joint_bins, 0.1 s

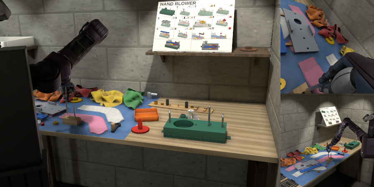R joints -46 133 23 127 48 -51 109, 467 -235 133, 0 0 -100, 96 -27 0, 0, tips 12 32 105, 20 42 106, 5 46 105, -8 35 51, -18 34 46. Torso joints 637. Base. Camera -992 -181 579, 91 -28 -29, -31 -95 -4

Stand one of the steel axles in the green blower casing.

136 123 122 128 132 130 120 0 128 128 128 128 128 128 128 128 128 128 128 128 128 128 128 128 128 128 128
